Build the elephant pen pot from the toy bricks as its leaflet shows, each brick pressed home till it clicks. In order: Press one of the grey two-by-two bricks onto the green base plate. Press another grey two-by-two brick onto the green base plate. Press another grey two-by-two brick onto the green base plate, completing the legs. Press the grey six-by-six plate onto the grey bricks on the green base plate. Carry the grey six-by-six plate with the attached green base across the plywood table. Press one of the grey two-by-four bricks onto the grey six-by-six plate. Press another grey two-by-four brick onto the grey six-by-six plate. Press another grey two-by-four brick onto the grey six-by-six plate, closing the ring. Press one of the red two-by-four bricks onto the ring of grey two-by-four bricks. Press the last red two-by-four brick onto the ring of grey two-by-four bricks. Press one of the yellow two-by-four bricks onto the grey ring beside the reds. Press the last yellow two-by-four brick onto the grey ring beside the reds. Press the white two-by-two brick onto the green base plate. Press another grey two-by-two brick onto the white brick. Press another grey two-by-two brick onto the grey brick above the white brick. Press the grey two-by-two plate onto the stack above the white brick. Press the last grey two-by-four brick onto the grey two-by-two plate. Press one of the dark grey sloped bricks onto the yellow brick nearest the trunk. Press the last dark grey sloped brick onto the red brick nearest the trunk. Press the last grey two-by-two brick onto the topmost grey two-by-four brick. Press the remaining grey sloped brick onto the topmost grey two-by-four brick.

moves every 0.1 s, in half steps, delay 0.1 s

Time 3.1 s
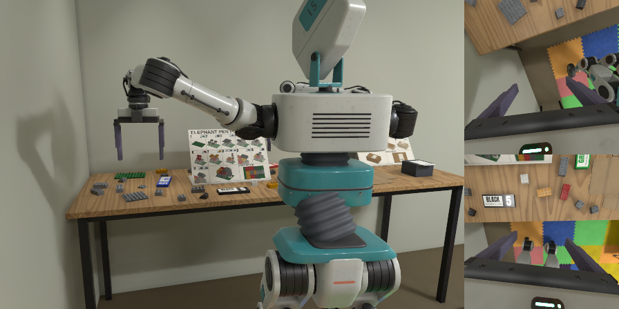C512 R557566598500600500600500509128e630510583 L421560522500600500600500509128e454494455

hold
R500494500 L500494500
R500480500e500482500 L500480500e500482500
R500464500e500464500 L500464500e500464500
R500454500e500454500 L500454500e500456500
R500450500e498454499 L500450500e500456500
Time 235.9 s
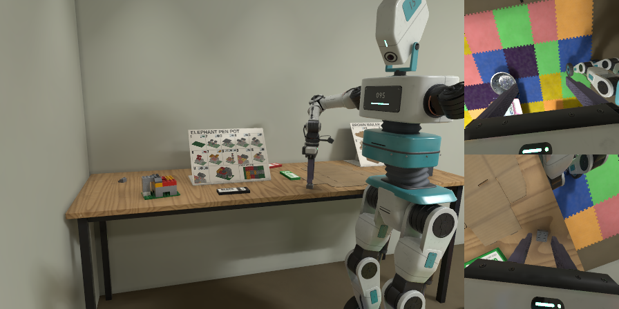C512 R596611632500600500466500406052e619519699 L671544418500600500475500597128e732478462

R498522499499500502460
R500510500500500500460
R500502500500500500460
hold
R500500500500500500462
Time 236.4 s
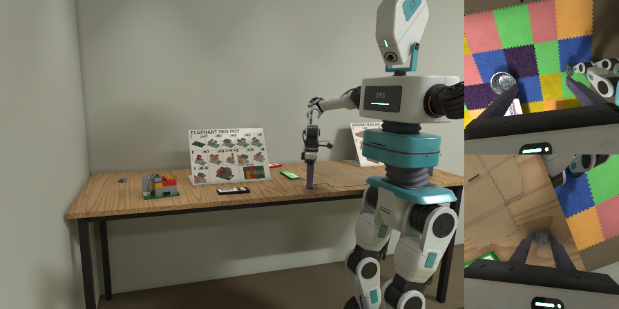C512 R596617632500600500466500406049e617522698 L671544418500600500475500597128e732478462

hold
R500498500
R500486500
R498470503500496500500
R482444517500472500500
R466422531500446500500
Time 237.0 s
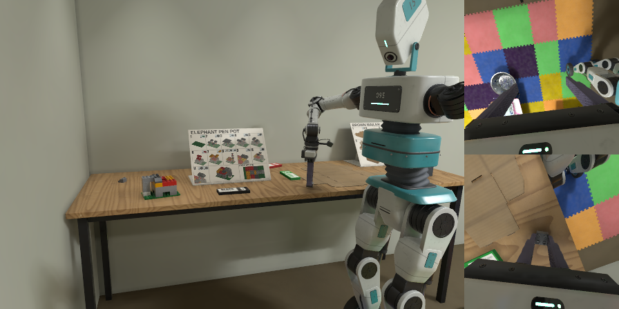C512 R596613632500600500468500405031e618520699 L671544418500600500475500597128e732478462

R459418538500434500500
R458424540500432500500
R455430540501432498500
R460440536501438498500
R476464523500462500500
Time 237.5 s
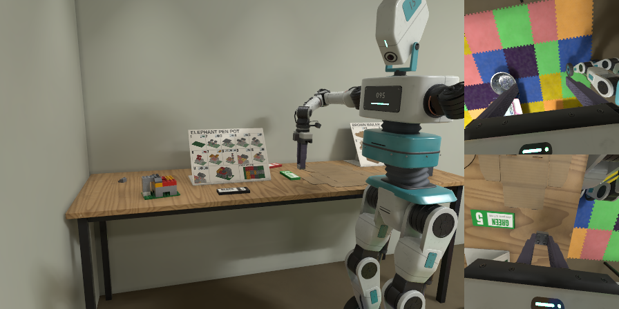C512 R585593642500600500525500403031e626510703 L671544418500600500475500597128e732478462

R491490506500486500500
hold
R500502500
hold
B504500500
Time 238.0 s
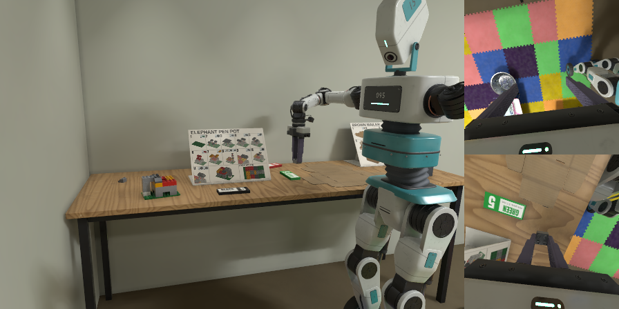C512 R582588644500600500542500409031e627509703 L671544418500600500475500597128e732478462

B509500500
B516500500
B522500500
B528500500
B534500500
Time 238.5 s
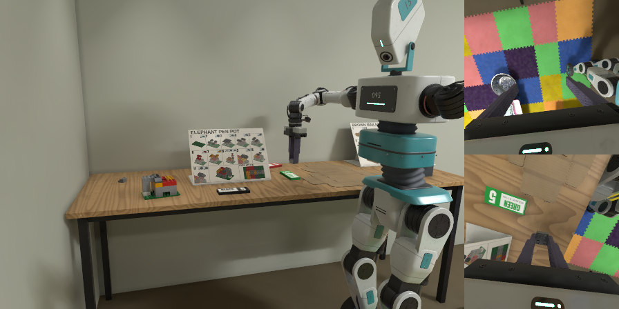C512 R577588643500600500541500409031e621509702 L666544417500600500475500597128e725478460

B540500500
B545500500
B550500501
B554500501
B558500500
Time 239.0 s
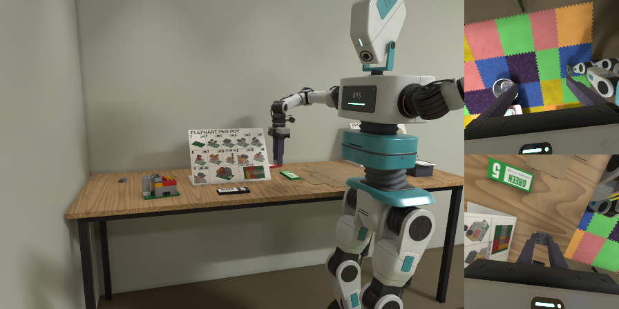C512 R556588638500600500541500409031e599509696 L645544411500600500475500597128e703478455

B562500500
B565500500
B568500500
B570500500
B571500501
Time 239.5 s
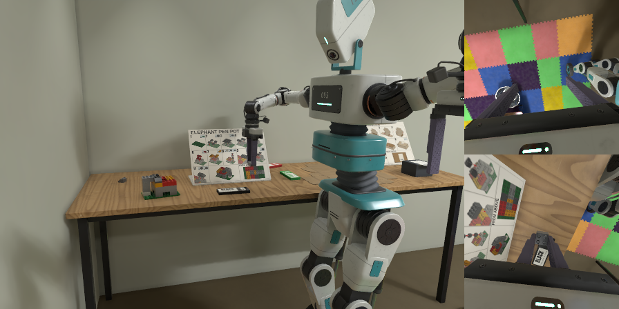C512 R520588628500600500542500409031e565509687 L609544402500600500475500597128e670478446

B571500501
B571500500
B571500500
B571500500
B570500500
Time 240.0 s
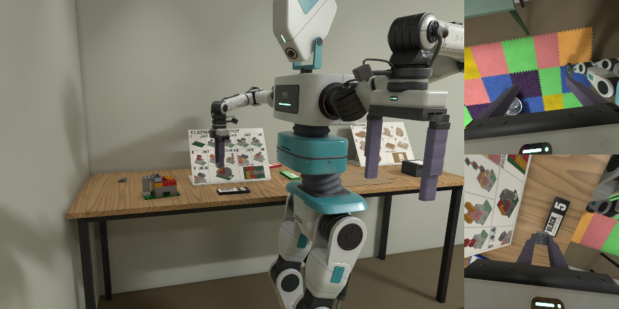C512 R482588618500600500542500409031e527509677 L571544392500600500475500597128e632478436

B567500500
B564500501
B561500501
B558500500
B554500500
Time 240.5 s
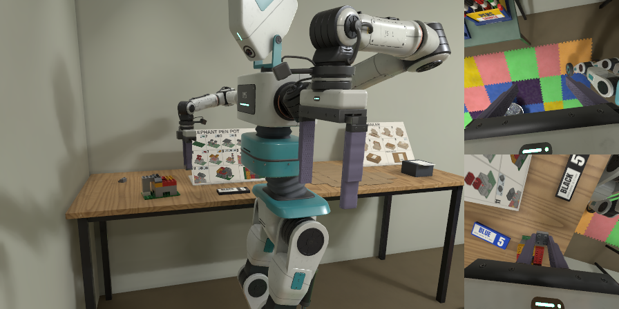C512 R449588610500600500542500409031e491509668 L539544383500600500474500597128e596478427

B549500500
B544500500
B538500500
B533500500
B527500500
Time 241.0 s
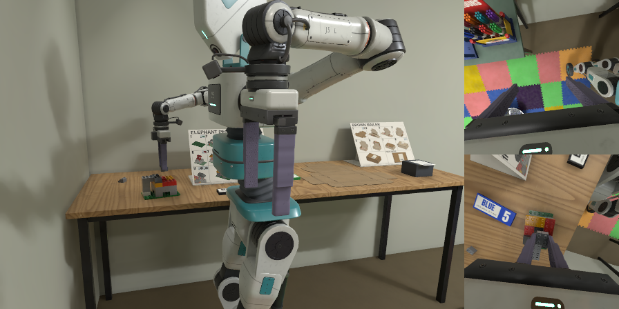C512 R420588602501600500542500409031e466509661 L510544376500600500474500597128e571478420

B521500500
B514500500
B508500500
hold
hold
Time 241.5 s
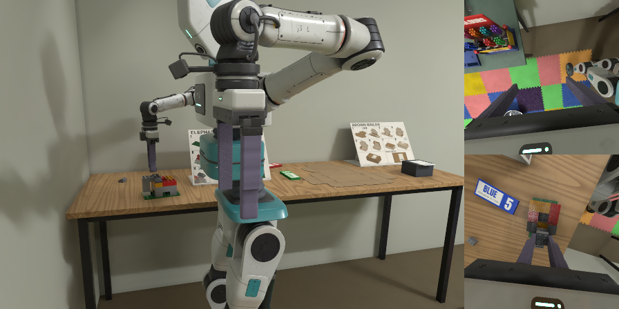C512 R410588599501600500542500409031e456509658 L500544373500600500474500597128e561478418

R501518503
R500532504
R499528502
R498514499
R500506500
